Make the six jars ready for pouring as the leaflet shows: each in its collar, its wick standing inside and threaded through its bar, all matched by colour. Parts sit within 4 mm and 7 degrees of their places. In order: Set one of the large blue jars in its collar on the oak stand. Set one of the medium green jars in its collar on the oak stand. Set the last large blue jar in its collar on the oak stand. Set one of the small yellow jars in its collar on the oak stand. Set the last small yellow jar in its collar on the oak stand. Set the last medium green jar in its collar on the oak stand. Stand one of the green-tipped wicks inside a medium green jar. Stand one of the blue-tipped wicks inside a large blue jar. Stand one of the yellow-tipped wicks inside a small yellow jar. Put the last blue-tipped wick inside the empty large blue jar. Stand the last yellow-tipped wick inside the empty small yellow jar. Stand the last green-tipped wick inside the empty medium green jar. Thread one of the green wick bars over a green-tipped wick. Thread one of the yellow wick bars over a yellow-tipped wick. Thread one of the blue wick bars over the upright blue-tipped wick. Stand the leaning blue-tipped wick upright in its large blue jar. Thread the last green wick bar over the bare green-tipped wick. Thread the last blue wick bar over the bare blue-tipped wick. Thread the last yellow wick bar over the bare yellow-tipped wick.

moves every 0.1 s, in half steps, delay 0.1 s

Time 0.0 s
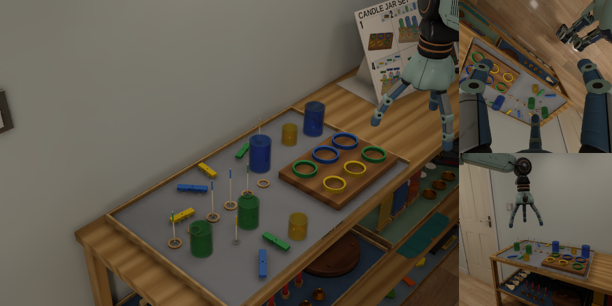C535 R591655491500600500442500419142t500418647i571541647m429541647e601582405

hold
B501499499
B505495498
B511490497
B517484495
B522479493
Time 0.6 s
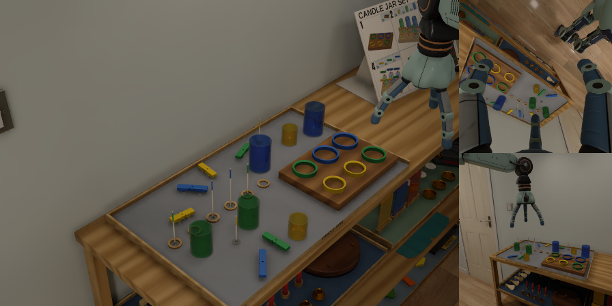C535 R591655493500600500441500419142t500418647i571541647m429541647e601582408

B525476491
B529472490
B533469488
B535466488
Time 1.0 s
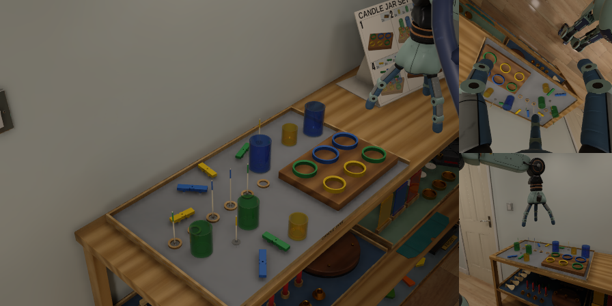C535 R591655508500600500439500421142t500418647i571541647m429541647e599582423

B537464487
B539462487
B539463486
B538463486
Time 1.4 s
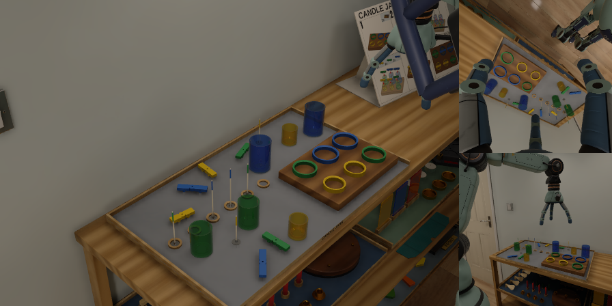C535 R592655531500600500436499423142t500418647i571541647m429541647e597582445

B537464487
B536466488
B534467488
B530470489
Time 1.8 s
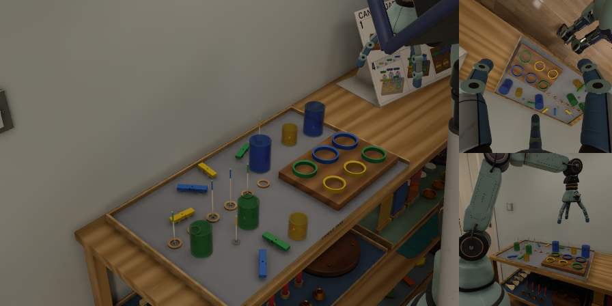C535 R595655554500600500433499426142t500418647i571541647m429541647e595582468

B527474491
B522480493
B517484494
B512488496
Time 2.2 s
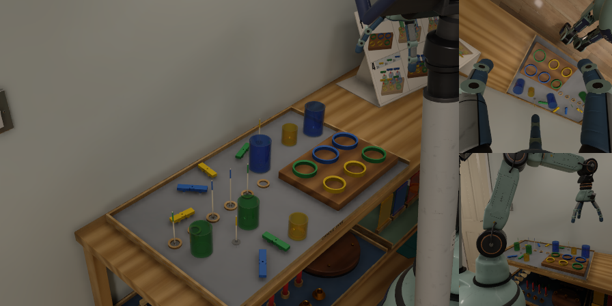C535 R597655571500600499431499428142t500418647i571541647m429541647e595582484

B507493498
hold
hold
R478498512501506499500t500503500i497498500m503498500
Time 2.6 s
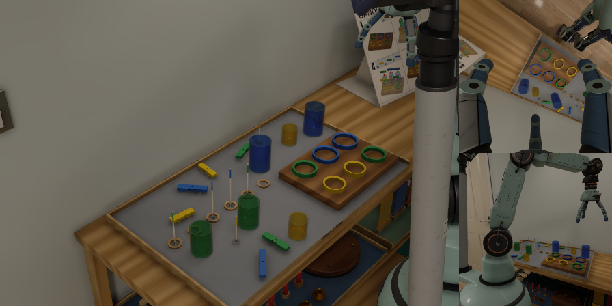C535 R597655576500600499431499428142t500418647i571541647m429541647e595582489

R455500534501512499500t500512500i490494500m510494500
R430504555500518500500i490494500m510494500
R413508565500522500500t500510499i491495499m509495499
R405524568501526501500t500506500i491495500m509495500
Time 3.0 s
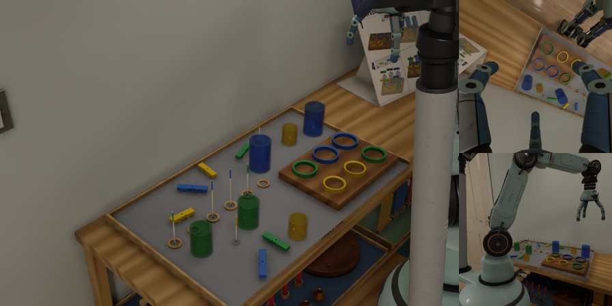C535 R589655582500600500425500434127t500428647i562536647m438536647e593585495

R405544568501528501500t500505500i490495500m510495500
R418568561501528501500t500505500i490494500m510494500
R431588552501528501500t500507500i490494500m510494500
R446606539501528501500t500508500i492495500m508495500
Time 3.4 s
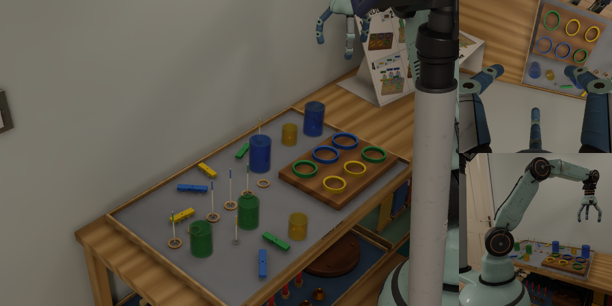C535 R569664596501600500413501450105t500436647i551529647m449529647e586595511

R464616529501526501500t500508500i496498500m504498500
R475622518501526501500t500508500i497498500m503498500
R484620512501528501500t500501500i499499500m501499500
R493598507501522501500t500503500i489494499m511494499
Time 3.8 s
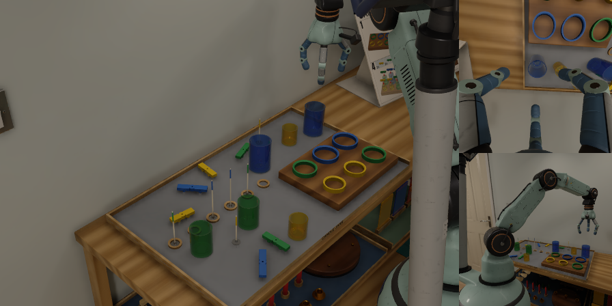C535 R560688603501600499405501469088t500446647i544525647m456525647e581606522

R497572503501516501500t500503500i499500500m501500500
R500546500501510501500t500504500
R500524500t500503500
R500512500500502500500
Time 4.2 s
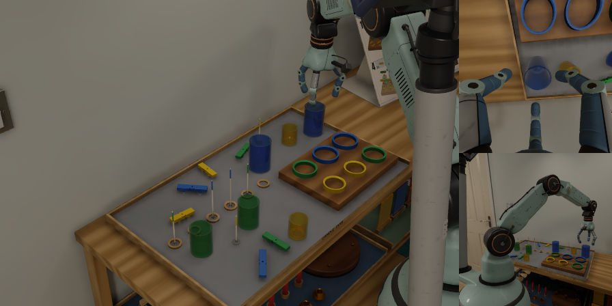C535 R558705604500600499402500482080t500449647i540523647m460523647e580611526

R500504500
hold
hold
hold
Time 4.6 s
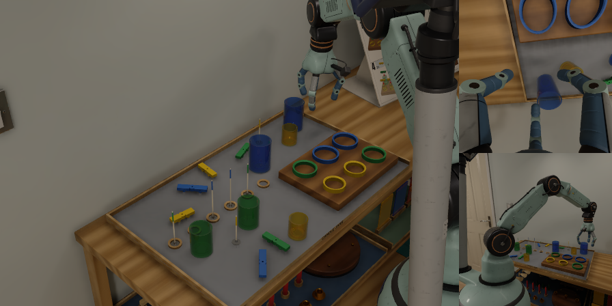C535 R558706604500600499401500483082t500451647i542524647m458524647e579611526

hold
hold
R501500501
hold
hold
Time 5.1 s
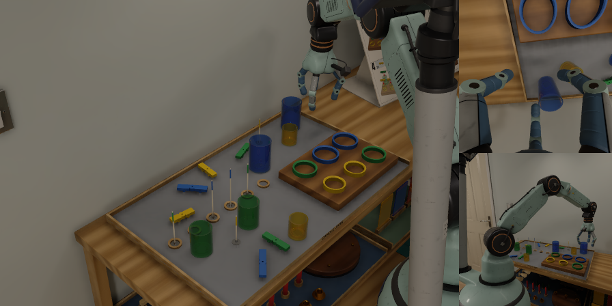C535 R559706604500600500402500483082t500451647i542524647m458524647e580611526

hold
R481492507500506500500
R461486512500514500500
R440492518500526500500
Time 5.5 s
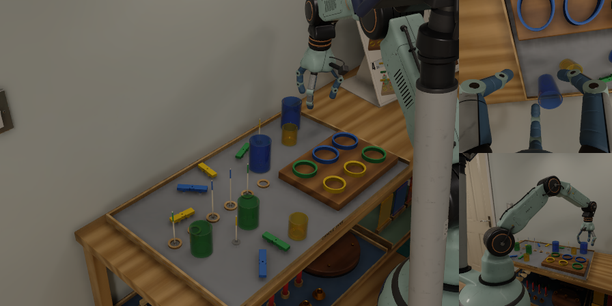C535 R556705605500600499401500486082t500451647i542524647m458524647e579612527

R430500522501534501500
R437504521501532501500
R454508513500524500500
R474510508500516500500
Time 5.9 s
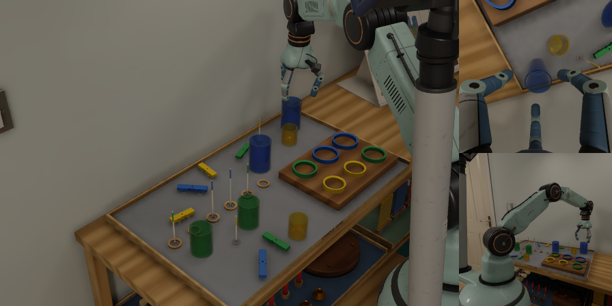C535 R543705609500600500400500508082t500451647i542525647m458524647e573619530

R487510504500510500500
R496506501
hold
hold
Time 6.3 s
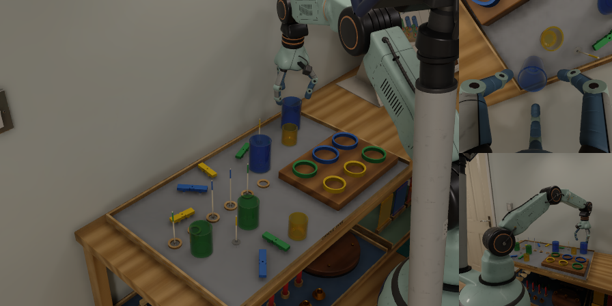C535 R540707610500600500401501514082t500451647i542525647m458524647e571623532

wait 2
R506504500t500505500i496497500m504497500
R511512500
R510526499t500505500i496497500m504497500
R503538500t500505500i495498500m505498500
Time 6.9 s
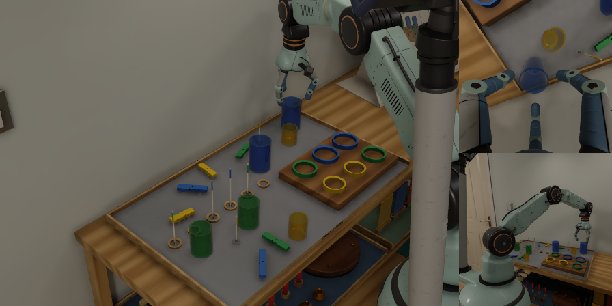C535 R542708610500600499401500514075t500454647i540523647m460523647e572623532

R500536500t500505500i495498500m505498500
R500526500t500505500i495497500m505497500
R500510500t500505500i495497500m505497500
R500502500t500505500i495497500m505497500
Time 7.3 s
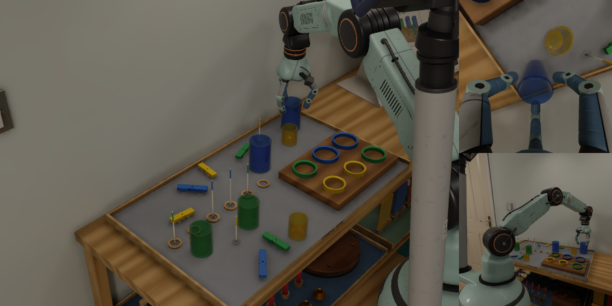C535 R542715610500600499401500514064t500460647i534520647m466520647e571625533

Rt500506500i495497500m505497500
Rt500506500i495497500m505497500
Rt500502499i497498499m503498499
Rt500506498i492495497m508495497
Rt500511497i486492495m514492495
Rt500512497i485492495m515491495
Rt500512496i486492495
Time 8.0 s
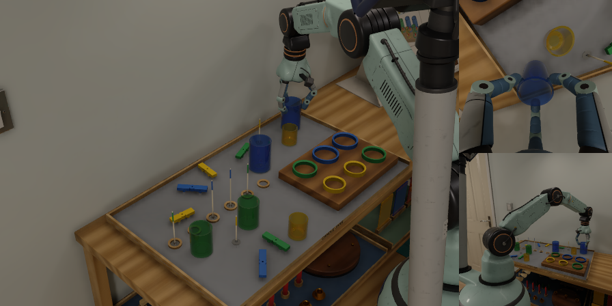C535 R542715610500600500401500514052t500466647i529517647m470517647e571625533

hold
R500496500
R500476497t500511497
R502452493
R511426476
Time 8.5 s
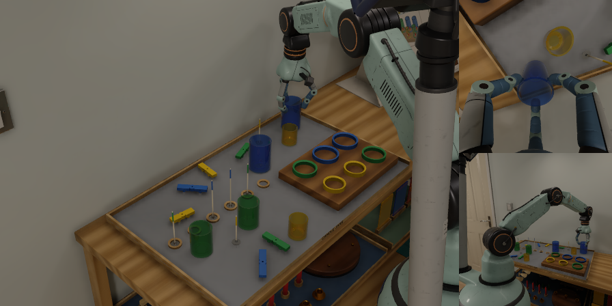C535 R542714610500600500401500514052t500466646i529517647m471517647e572624532

R521414455
R530424427
R540446405500500500500
R546472391
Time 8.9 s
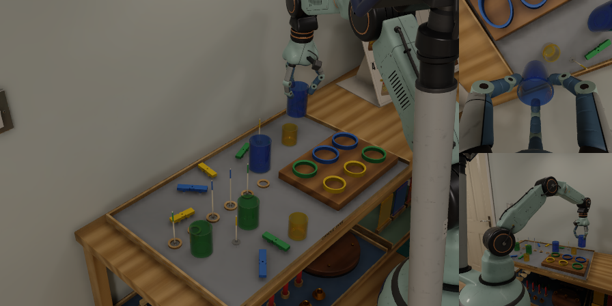C535 R546698600500600500401500514052t500466646i529517646m471517647e575609522

R549492388
R547510390
R543524397
R532534423
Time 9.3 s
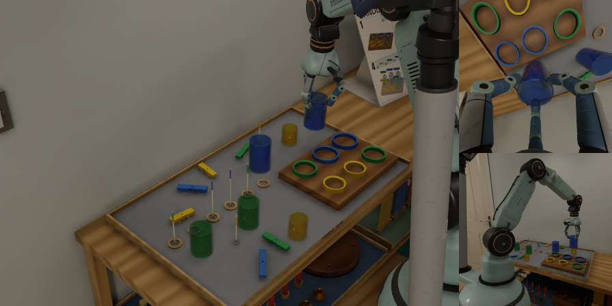C535 R556695577500600501401499514052t500466646i529517646m471517647e581592503

R521538453
R509532478
R502520493
R500510500
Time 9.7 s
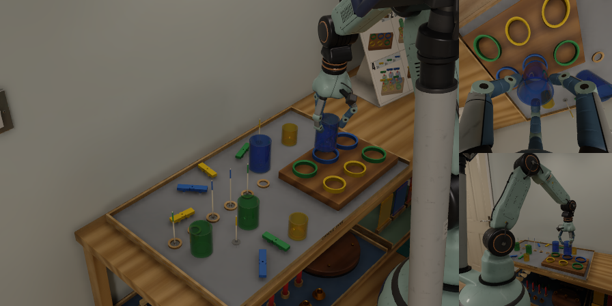C535 R561703565500600500401500514052t500466646i529517646m471517647e583588498

hold
hold
hold
hold
R501508499
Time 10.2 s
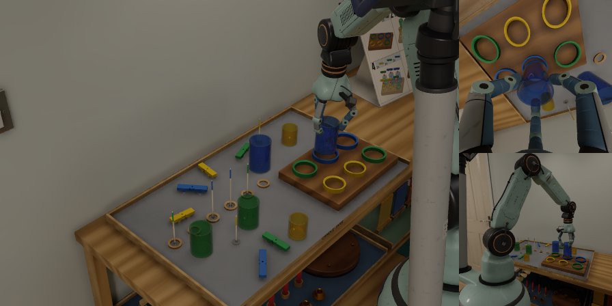C535 R561704565500600500401500514052t500466646i529517646m471517647e583589499

R504518499
R503520500
R501518501
R500516500
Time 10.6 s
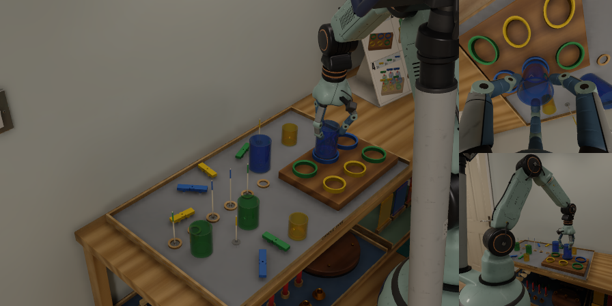C535 R562707565500600500401500514052t500466646i529517646m471517647e582589500

R500512500
R500506500
hold
hold
R500502500t500506499i493496498m507495498
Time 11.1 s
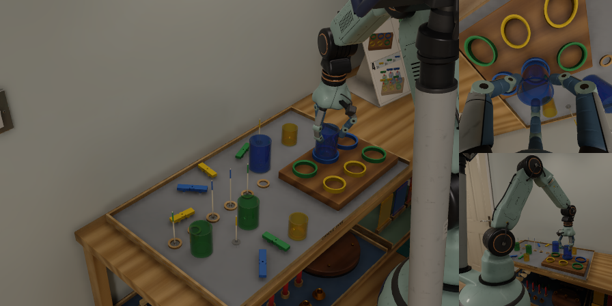C535 R562709565500600500401500514054t500465647i530518647m470518647e582590502

Rt500499500i499500500m501500500
Rt500498500i502501500m498501500
Rt500496500i503502500m497502500
Rt500490500i509505500m491505500
Ri509505500m491505500
Rm494503500
Rt500498500i503501500
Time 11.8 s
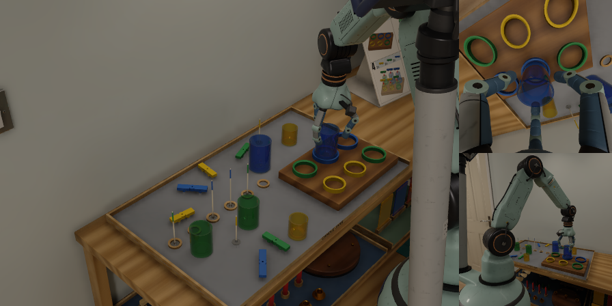C535 R562710565500600500401500514073t500455647i538522647m462522647e582590502

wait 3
R500498500
R499484499
R499462499
R486450483500502500500
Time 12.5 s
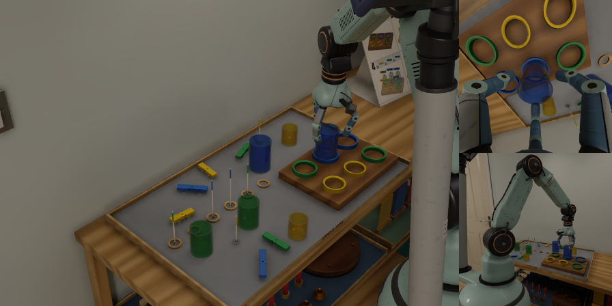C535 R561707565500600500401500514075t500454647i539522647m461523647e582590501

R460448455500504500500
R437462430500508500500
R423480416500512500500
R419494408499512501500
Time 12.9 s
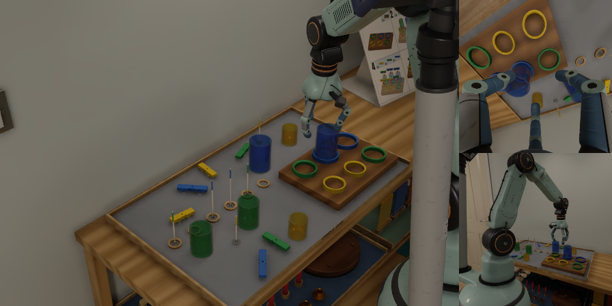C535 R552698554500600501402500519075t500454647i540522647m461523647e583585491

R418500407499512501500
R416500408499514501500
R416500408499514501500
R418504407496514501500
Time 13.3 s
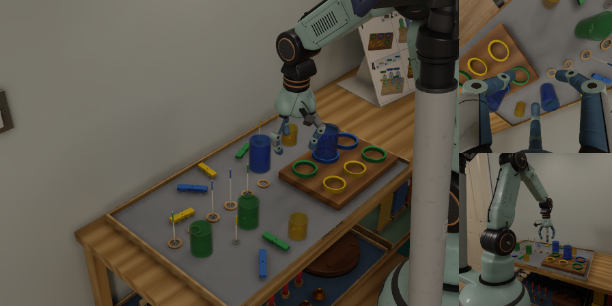C535 R534697534501600501404500529075t500454647i540522647m461523647e581583482

R419510408496514501500
R419522411499514501500
R422536414499514501500
R440546433499510501500
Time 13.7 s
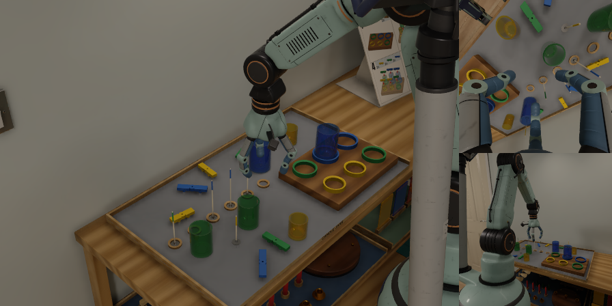C535 R517700514501600501408501538075t500454647i540522647m461523647e576583479

R462552459499508501500
R482546481497506503500
R493532493
R499516499499502501500
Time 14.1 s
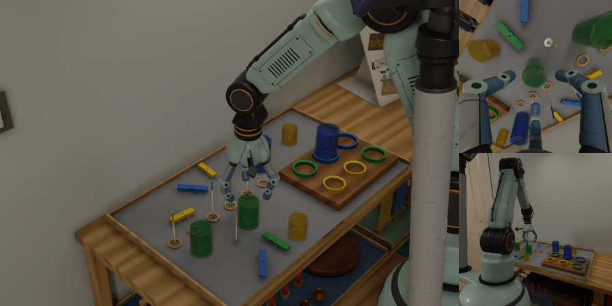C535 R509710506501600500410501544075t500454647i540522647m461523647e567587481

hold
hold
hold
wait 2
R504506496t500505500i496498500m504497500
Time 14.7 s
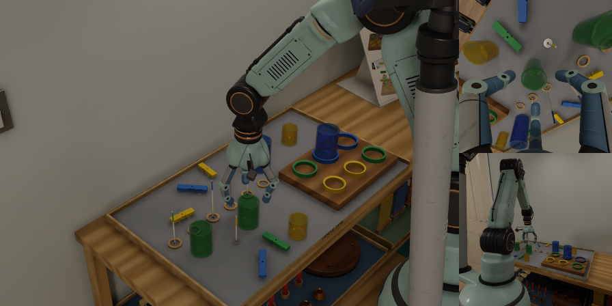C535 R509711506500600499410500544075t500454647i540522647m461523647e566588481

R506512492
R503526494t500505500i496498500m505498500
R500536500t500505500i496498500m505498500
R500534500t500505500i496498500m505498500
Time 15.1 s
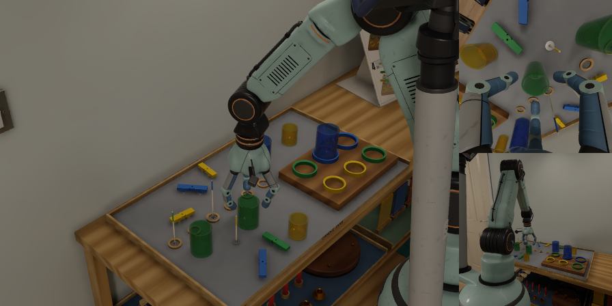C535 R510715505500600500410500544066t500460647i536521647m465520647e565588482

R500524500t500505500i496498500m505497500
R501512499t500505500i495497500m505497500
Rt500505500i495497500m505497500
Rt500505500i495497500m505497500
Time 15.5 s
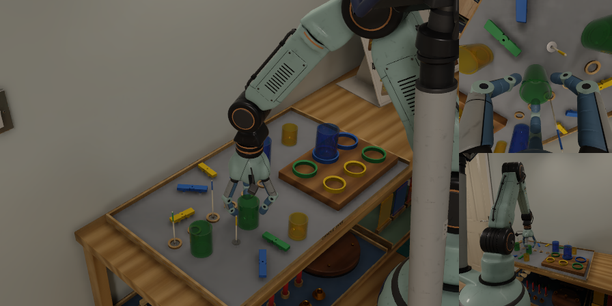C535 R510720505500600499410500544053t500466647i531518647m471517647e562591483

Rt500505500i495497500m505497500
Rt500501500i495497500m500499500
Rt500504498i495497498m506496497
Rt500509497i490494496m511493495
Rt500513496i486492494m516491494
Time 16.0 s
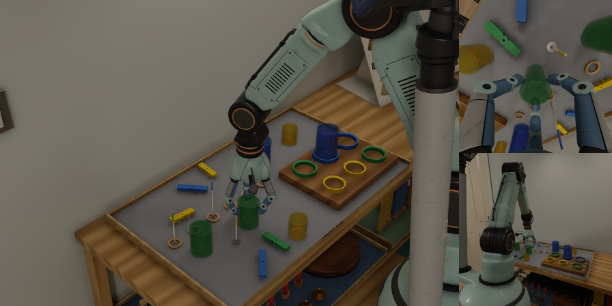C535 R510720505500600500410500544047t500469647i527516647m472516647e562590483

hold
hold
R501496501t500511496
R504476504
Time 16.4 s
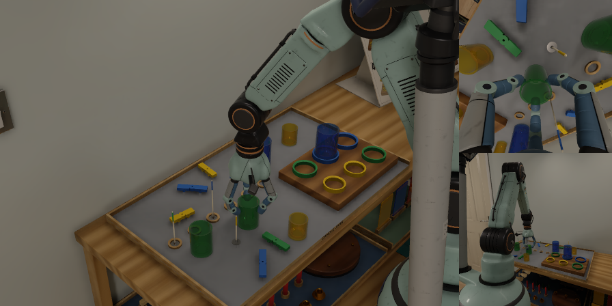C535 R510720505500600499410500544045t500470647i527516646m474515646e562591483

R511450509
R533432524
R558424541
R582436558
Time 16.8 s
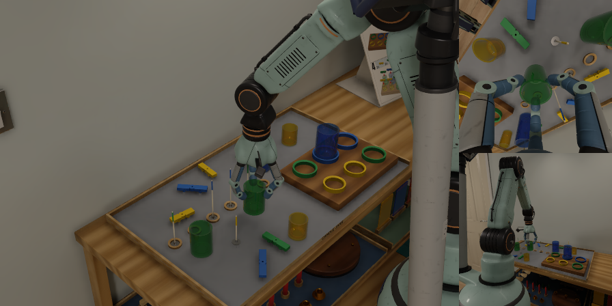C535 R515708509500600500410500544045t500470646i527516646m474515646e569586481

R597460568501500499500
R605478574
R608490577
R609498578
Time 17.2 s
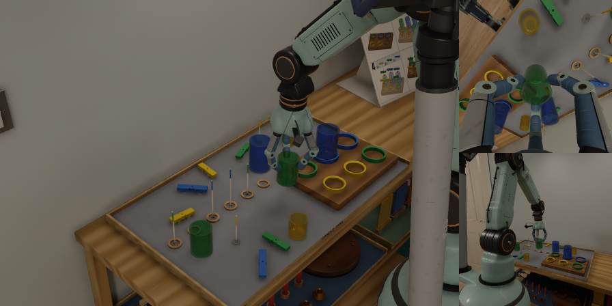C535 R536700524499600500410499544045t500470646i527516646m474515646e583581478

R609500578
R609500578
R608502577
R608502577
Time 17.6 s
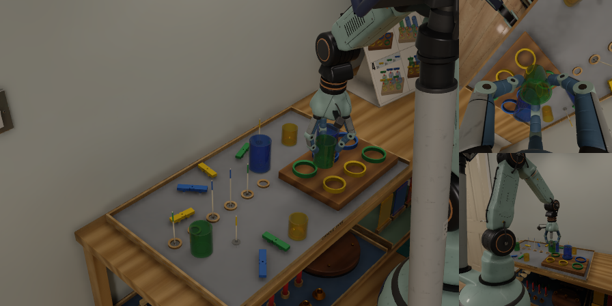C535 R559700540499600499410499544045t500470646i527516646m474515646e587581480

R610504575
R607512575
R602518574
R583526559
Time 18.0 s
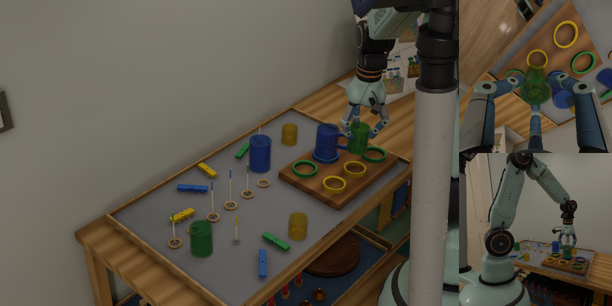C535 R582702557499600499410499544045t500470646i527516646m474515646e590583489

R558530541
R533528524
R515520510
R503510503
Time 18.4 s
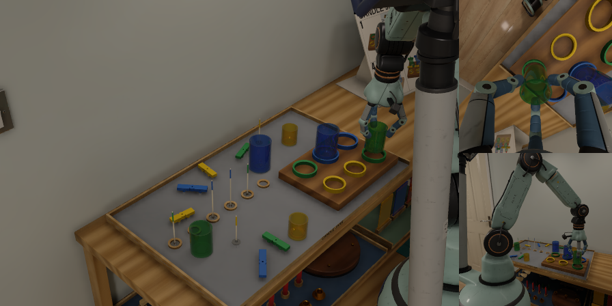C535 R593708564499600499410500544045t500470646i527516646m474515646e593587499

R500504500
hold
hold
hold
R501508501
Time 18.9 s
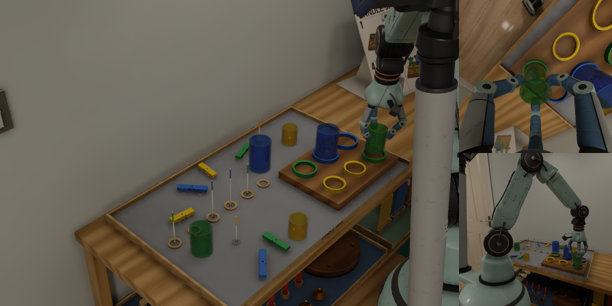C535 R593708564500600500410500544045t500470646i527516646m474515646e592587500

R503518503
R503522503i487491494m514492495
R501520501
R500516500
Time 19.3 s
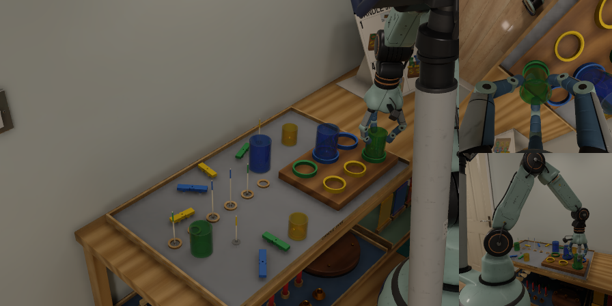C535 R594712565500600500410500544045t500470646i527515646m474515646e592588502

R500514500
R500508500
hold
hold
R500500500
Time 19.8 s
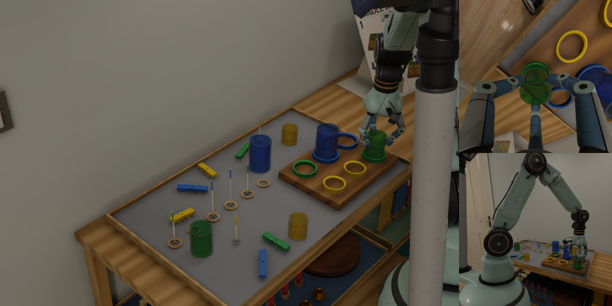C535 R594714565500600500410500544045t500470646i527515646m474516646e592589504

hold
hold
hold
R500500500
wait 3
Ri487492495m513491495
Rt500505498i494496498m506496498
R500502500t500499500i501500500m500501500
R500504500t500498500i502501500m498501500
Rt500496500i503502500m496502500
Rt500488500i510506500m489506500
Rt500483500i514509500m485508500
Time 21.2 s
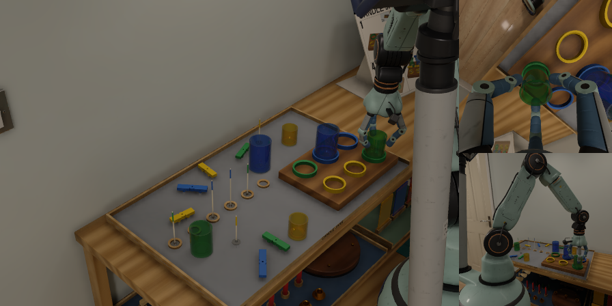C535 R594715565500600500410500544052t500466646i530517646m471517647e592589504

Rt500487500i511507500
Rm494503500
Rm498501500
hold
hold
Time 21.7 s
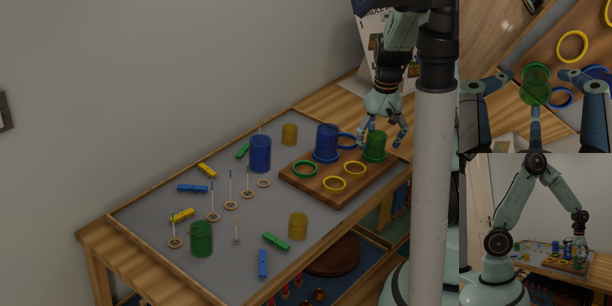C535 R594715565500600500410500544082t500451646i543525646m458524647e592589504

R501498501
R500482500
R500460500
R482442498
R455434499
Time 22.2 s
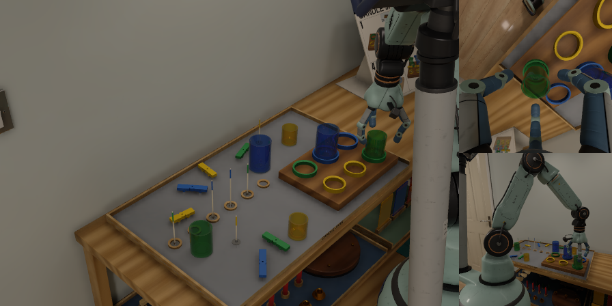C535 R594709565500600500410500544082t500451646i543525646m458524647e593588501

R422446496
R398470494
R386488495
R380498495
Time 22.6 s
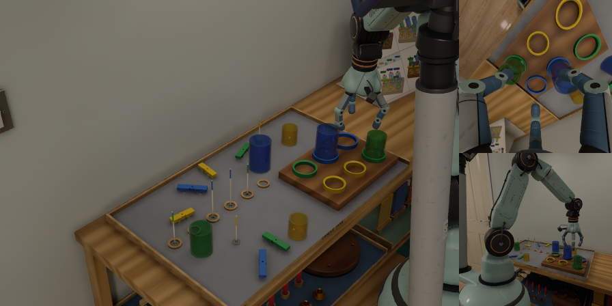C535 R576699564500600500410500544082t500451646i543525646m458524647e589585494

R379500494
R379500494
R381502494
R379504494
